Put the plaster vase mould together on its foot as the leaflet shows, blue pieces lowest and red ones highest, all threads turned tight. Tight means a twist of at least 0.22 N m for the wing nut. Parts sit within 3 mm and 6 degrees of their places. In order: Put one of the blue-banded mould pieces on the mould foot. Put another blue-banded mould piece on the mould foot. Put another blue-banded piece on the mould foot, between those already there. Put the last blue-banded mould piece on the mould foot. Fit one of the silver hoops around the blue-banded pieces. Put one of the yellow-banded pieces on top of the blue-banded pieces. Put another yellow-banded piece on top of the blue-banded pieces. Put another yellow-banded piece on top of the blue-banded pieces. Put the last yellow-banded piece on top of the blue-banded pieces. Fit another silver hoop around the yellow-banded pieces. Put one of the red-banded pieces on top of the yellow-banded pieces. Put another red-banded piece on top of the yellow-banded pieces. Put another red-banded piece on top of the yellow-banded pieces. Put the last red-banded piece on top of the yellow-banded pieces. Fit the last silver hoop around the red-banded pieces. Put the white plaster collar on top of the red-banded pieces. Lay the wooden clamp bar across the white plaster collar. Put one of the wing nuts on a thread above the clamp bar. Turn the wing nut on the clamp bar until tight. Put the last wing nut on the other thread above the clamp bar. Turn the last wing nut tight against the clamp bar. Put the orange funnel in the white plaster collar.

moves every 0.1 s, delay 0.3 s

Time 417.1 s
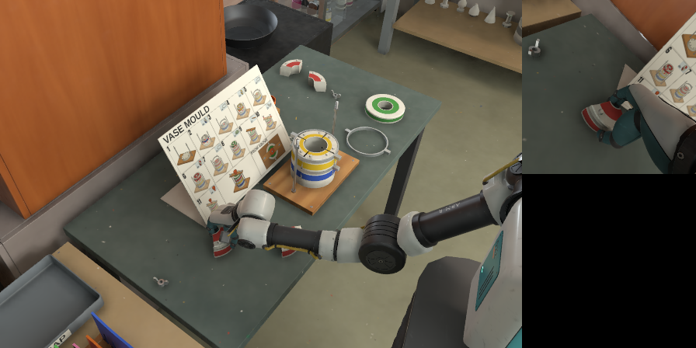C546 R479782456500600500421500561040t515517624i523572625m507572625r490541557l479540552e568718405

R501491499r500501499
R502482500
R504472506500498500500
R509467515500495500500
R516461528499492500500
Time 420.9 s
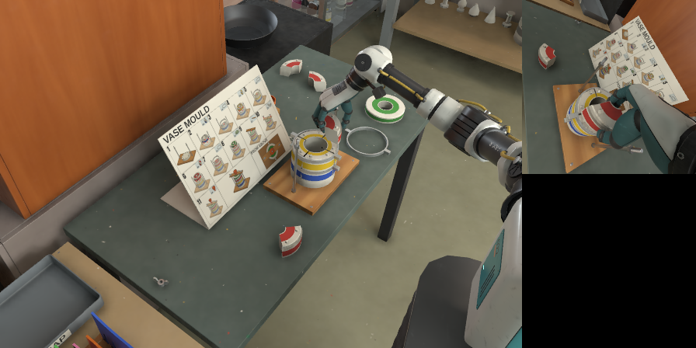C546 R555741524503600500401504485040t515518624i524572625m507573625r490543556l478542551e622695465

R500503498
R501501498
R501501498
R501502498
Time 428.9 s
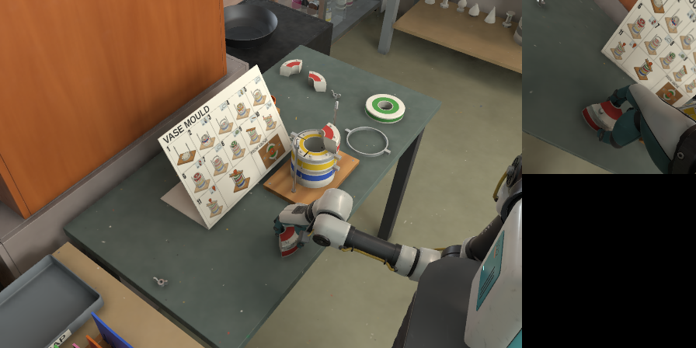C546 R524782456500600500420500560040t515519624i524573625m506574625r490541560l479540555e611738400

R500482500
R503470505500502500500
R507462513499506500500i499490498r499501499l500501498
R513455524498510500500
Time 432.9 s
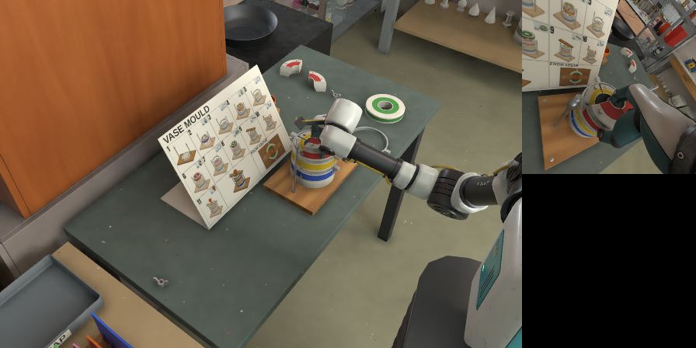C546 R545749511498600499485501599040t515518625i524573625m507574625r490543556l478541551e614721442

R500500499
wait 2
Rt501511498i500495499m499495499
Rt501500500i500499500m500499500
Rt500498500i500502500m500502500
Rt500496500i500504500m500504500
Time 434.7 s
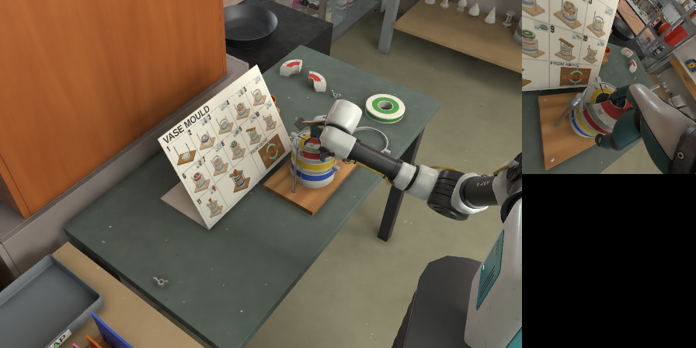C546 R545749511498600499485501599060t515509625i524584626m507584625r490540563l479539557e614721442

R501479499t500499500i500501500m500501500r500500502
R501472499
R503472500
R509477504500502500500
R518485510500505500500
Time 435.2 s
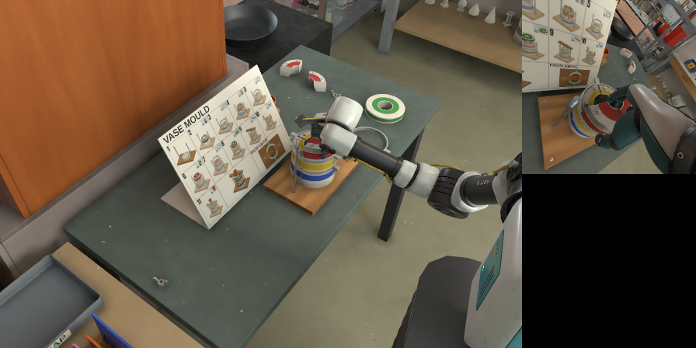C546 R545744511498600499485501599060t515509625i524584626m507584625r490540566l478539560e614719444

R531492518500508500500
R540497524500510499500
R546501527500511499500
R548506529500511500500
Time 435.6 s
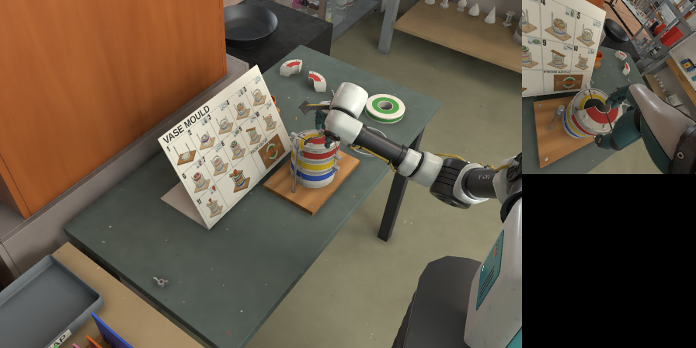C546 R550737514498600499489500599061t515509625i524585626m507585625r490540566l478539560e621714450

R551512530501512500500
R553517531501513500500
R554522532500513499500
R552524532500513499500
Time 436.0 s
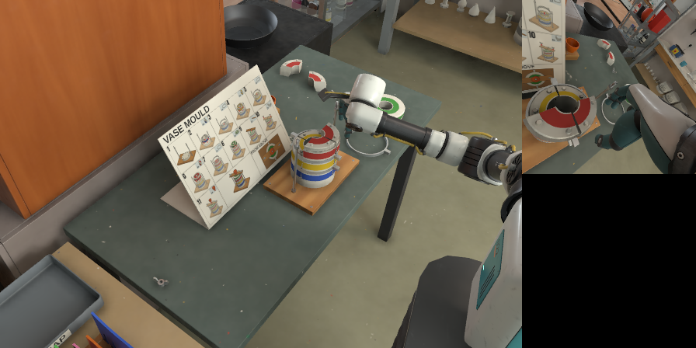C546 R566738524499600499502501600061t515509625i524585626m507585625r490540566l478539560e634705457

R550528530500513499500
R546530528501512500500
R537526521501509499500
R527518515501506499500
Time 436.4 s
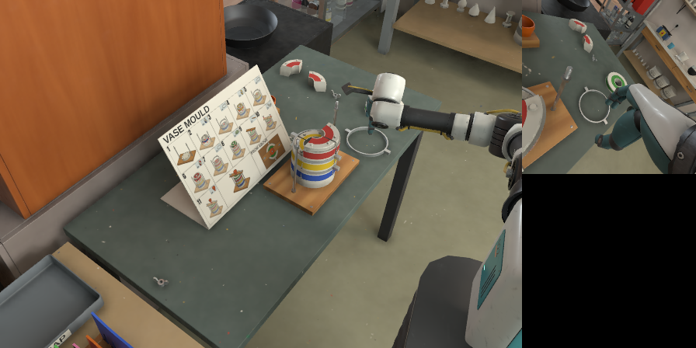C546 R587747538499600500520501598061t515509625i524585626m507585625r490540566l478539560e646693461

R514508507501503499500
hold
hold
R500498498500500500500
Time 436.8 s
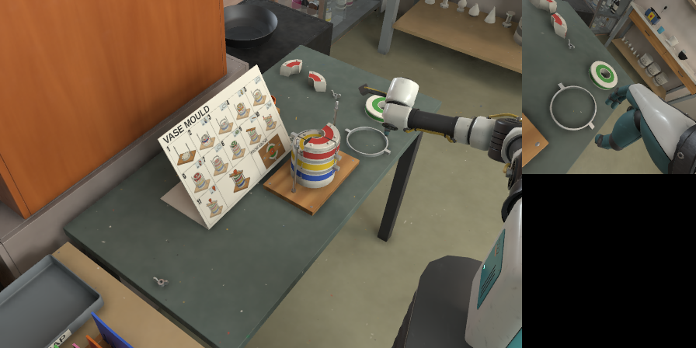C546 R604758548500600500533500594061t515509625i524585626m507585625r490540566l478539560e645697459

hold
R500498499
hold
B499498501
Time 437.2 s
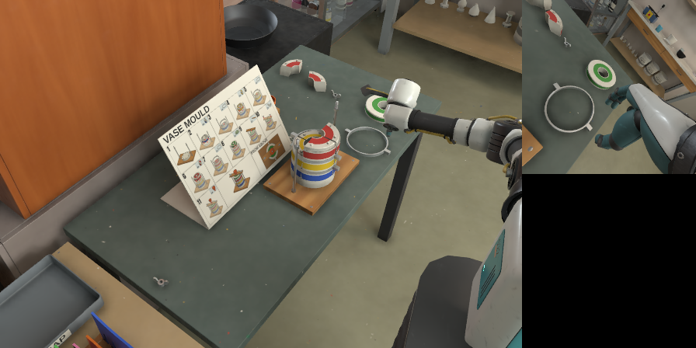C546 R604759548500600500534500594061t515509625i524585626m507585625r490540566l478539560e645697459

B498496503
B498494504
B497492505
B496490506
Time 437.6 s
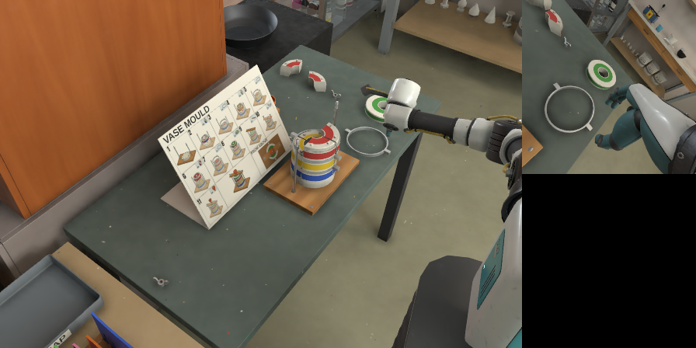C546 R604759549500600500533500594061t515509625i524585626m507585625r490540566l478539560e645697460

B495488508
B494486509
B493484510
B493482511
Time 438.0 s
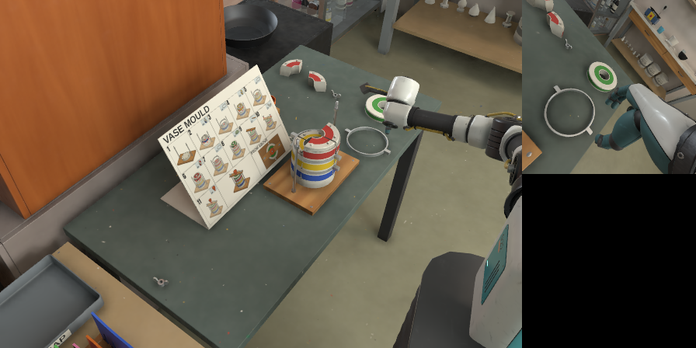C546 R603759551500600500532500595061t515509625i524585626m507585625r490540566l478539560e645697462

B493481513
B492479514
B491477515
B490475516
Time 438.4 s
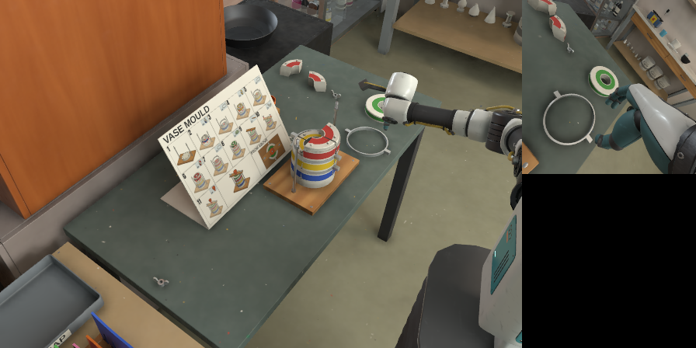C546 R602759557500600500529500596061t515509625i524585626m507585625r490540566l478539560e647697470

B489474517
B488472518
B488470519
B488469520
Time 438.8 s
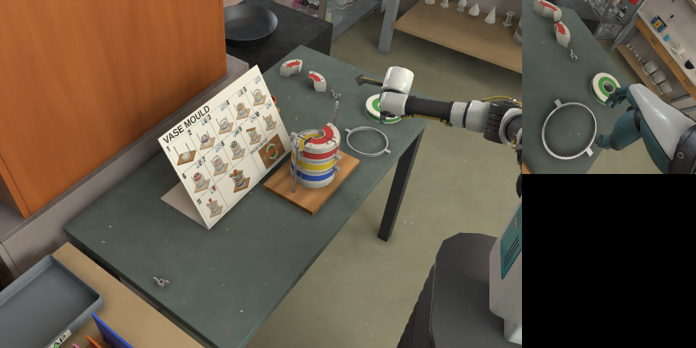C546 R600759564500600500525500597061t515509625i524585626m507585625r490540566l478539560e649697477

B488468521
B487466522
B486465522
B486464523
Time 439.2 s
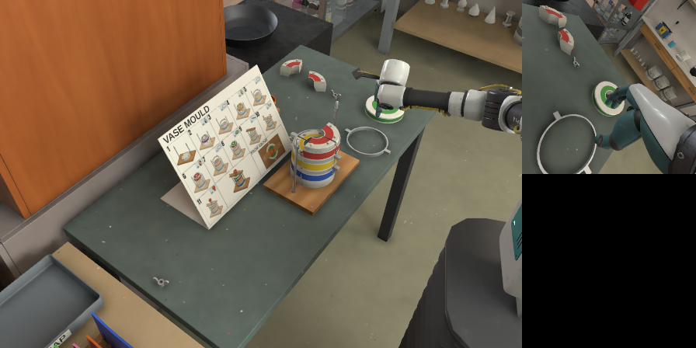C546 R598759573500600500519500598061t515509625i524585626m507585625r490540566l478539560e651697489

B486463524
B485463524
B484462525
B485461525
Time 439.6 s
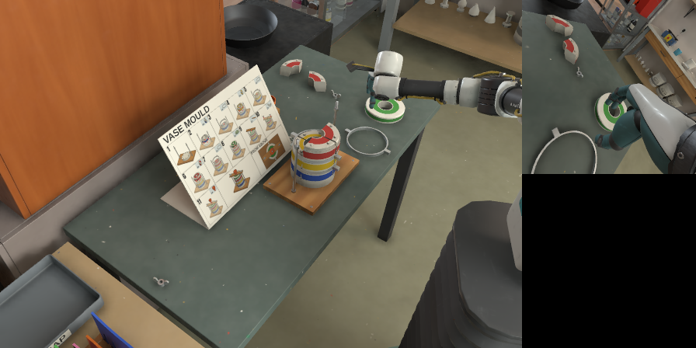C546 R593759585500600500512500599061t515509625i524585626m507585625r490540566l478539560e652697507

B485459526
B484459526
B484458527
B484459527
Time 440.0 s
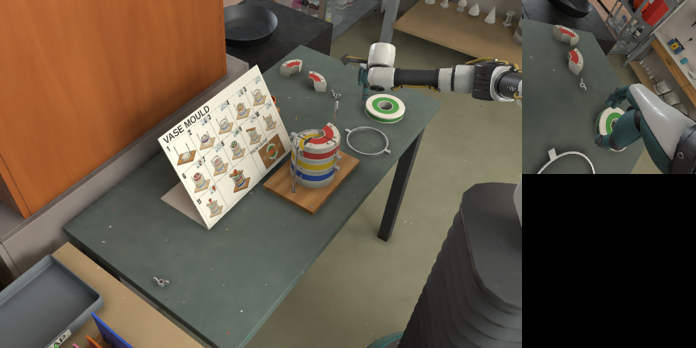C546 R588759596500600500505500600061t515509625i524585626m507585625r490540566l478539560e653697523

B484458527
B483458527
B484458527
B484458527
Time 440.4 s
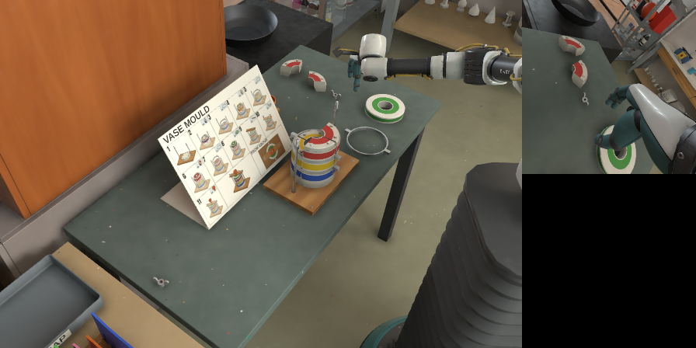C546 R582759606500600500498500600061t515509625i524585626m507585625r490540566l478539560e652697535

B484458527
B483458527
B484458527
B484459526
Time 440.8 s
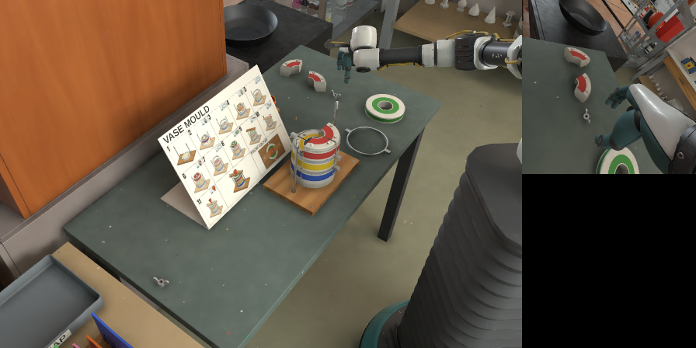C546 R574759618500600500489500599061t515509625i524585626m507585625r490540566l478539560e649697556

B484460525
B484461525
B485461525
B486462525
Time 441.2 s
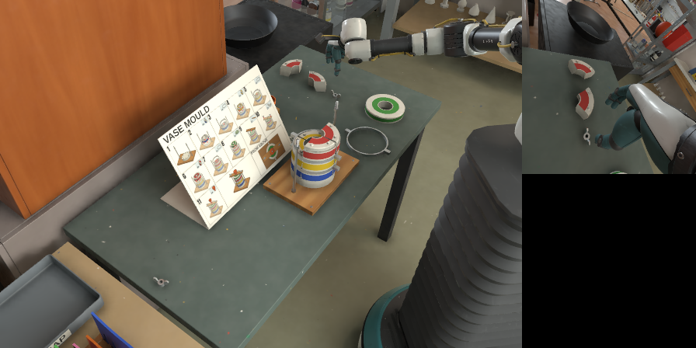C546 R566759629500600500481500598061t515509625i524585626m507585625r490540566l478539560e646697573

B486463524
B486464523
B486465522
B487467522
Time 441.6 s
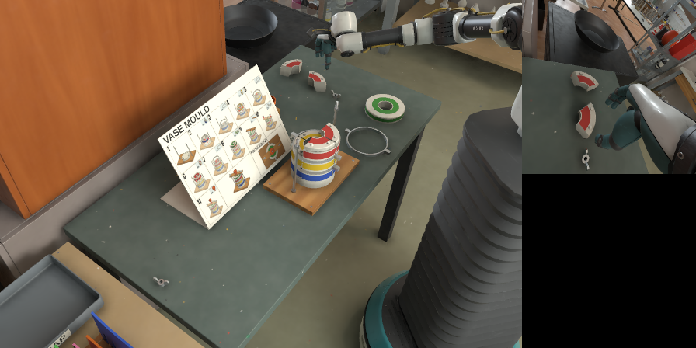C546 R558759636500600500475500597061t515509625i524585626m507585625r490540566l478539560e642697584

B487467521
B488469520
B488471519
B489472519
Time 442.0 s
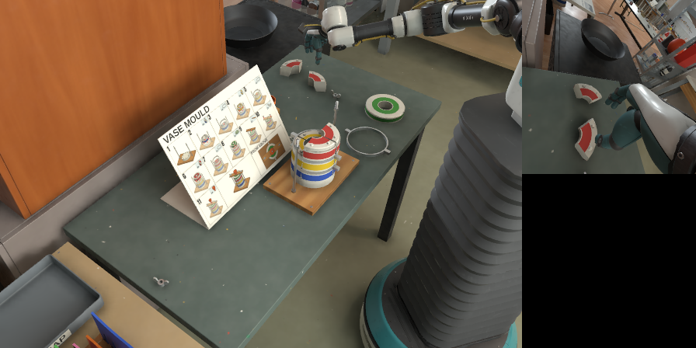C546 R549759645500600500468500595061t515509625i524585626m507585625r490540566l478539560e636697600

B489473517
B490475516
B491477515
B492478514
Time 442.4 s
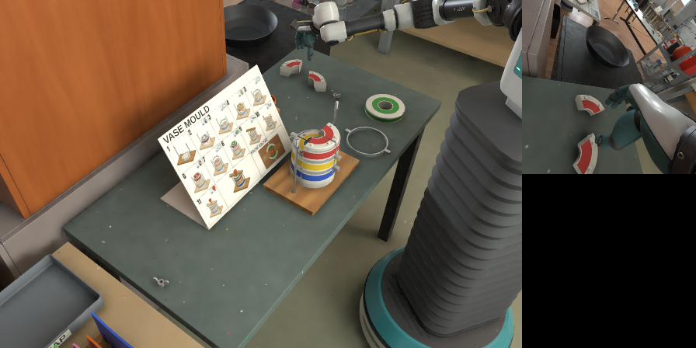C546 R542759651500600500463500593061t515509625i524585626m507585625r490540566l478539560e632697611

B492480513
B492482511
B493484510
B494486509
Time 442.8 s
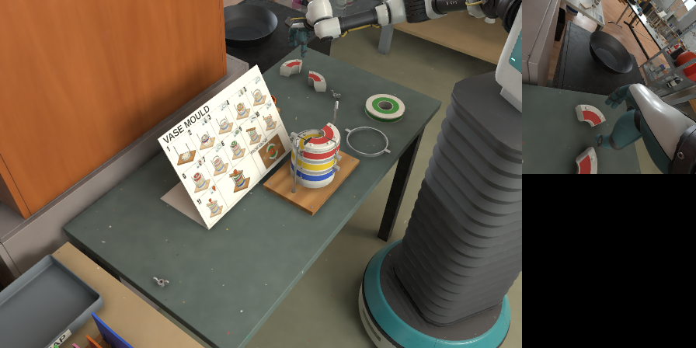C546 R537759654500600500460500592061t515509625i524585626m507585625r490540566l478539560e629697617

B495488508
B496490507
B497492505
B498494504
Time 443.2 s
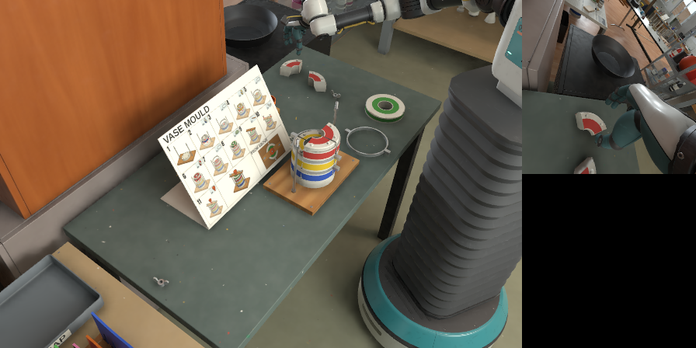C546 R533759658500600500457500590061t515509625i524585626m507585625r490540566l478539560e625697624

B499496503
hold
hold
hold
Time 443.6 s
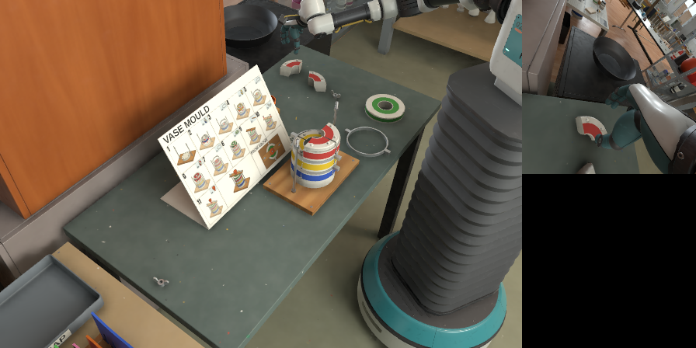C546 R531759659500600500456500590061t515509625i524585626m507585625r490540566l478539560e624697626

R503504500
R506510502500501500500
R508516503
R508517502500501500500
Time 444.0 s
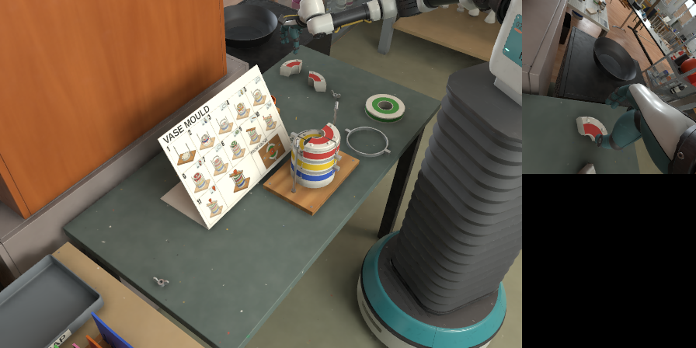C546 R531759659500600500456500590061t515509625i524585626m507585625r490540566l478539560e623697626

R506512501
hold
hold
hold
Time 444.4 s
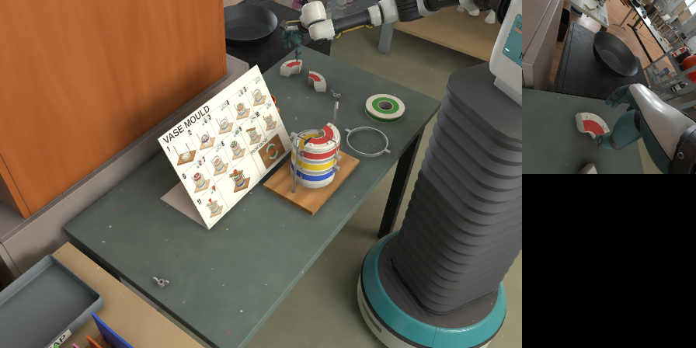C546 R534766660500600500457500590061t515509625i524585626m507585625r490540566l478539560e624700625

R501511499501501499500
R501523500
R501531498
R501527499
R501523498
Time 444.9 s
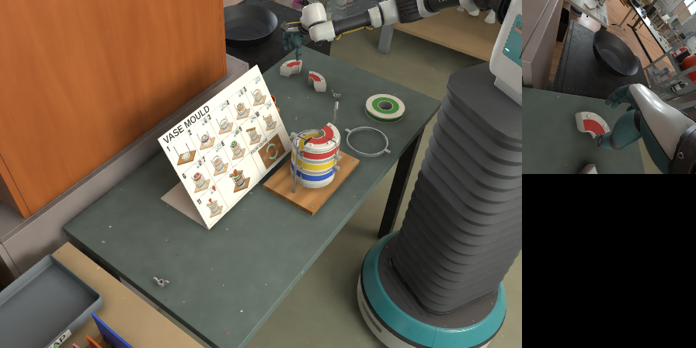C546 R534769660501600500458500591061t515509625i524585626m507585625r490540566l478539560e623705620

R501516499
R501507499
hold
hold
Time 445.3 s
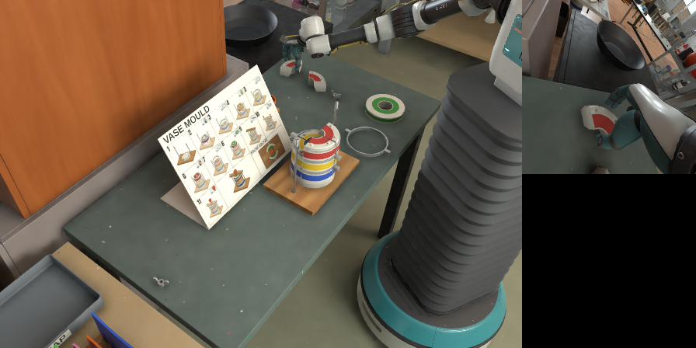C546 R534780660501600500458500591061t515509625i524585626m507585625r490540566l478539560e619711613

Rt500505500i500494500m500494500
Rt500511500i500488500m500488500
Rt500511500i500488500m500488500
Rt500511500i500489500m500489500
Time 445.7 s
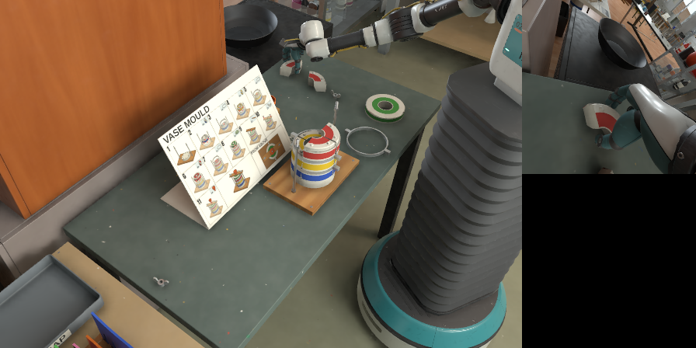C546 R534782660501600501458500591060t515509625i524584626m507584625r490540566l478539560e619711612

Rt500505500i500499500m500498500
Rt501505499i500497499m500498499r500500499l501500499
Rt501514497i499494498m499495498r500500497l501500497
Rt502519496i499490498m499491497
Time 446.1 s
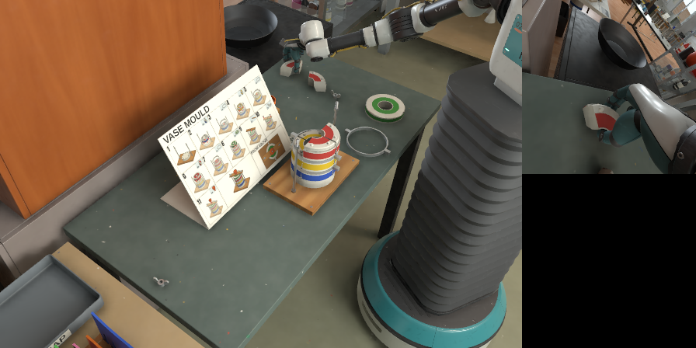C546 R534782660501600501458500591040t515518625i524573626m507573626r490540566l478539560e619711612

Rt501518496r500500497
Rt501520496i499488498m500489497r500500497l501500497
hold
Rr500500497
Rt502520495r500500497l500500498
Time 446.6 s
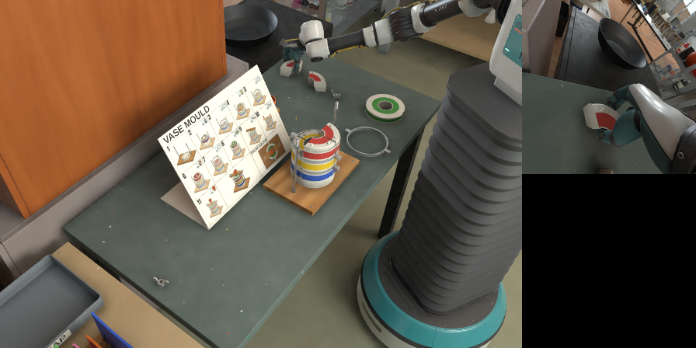C546 R534782660501600501458500591038t515520624i524573625m506573625r490540563l479539557e619711612

hold
R501493498
R501485498r500501498l500501498
R499478493500498500500
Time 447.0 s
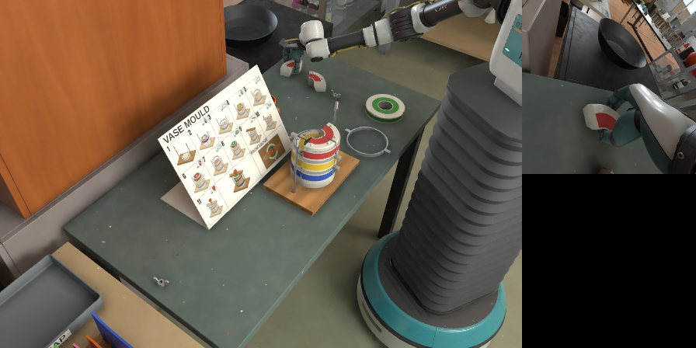C546 R534782660501600501458500591037t515520624i524572625m506572625r490540559l479539554e619711612

R497476484500494500500
R495476469500488500500r499501499l500501499
R492475454500481500500
R489474442500476500500
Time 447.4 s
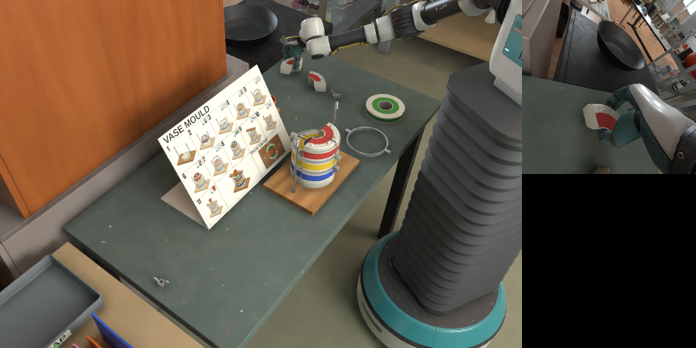C546 R533777659501600501456500590037t515520624i524572626m506572625r491541557l479540552e623708617

R487474436500474499500r500502499l500501500
R487475436500474499500
R486474435500473500500
R487474435500473500500
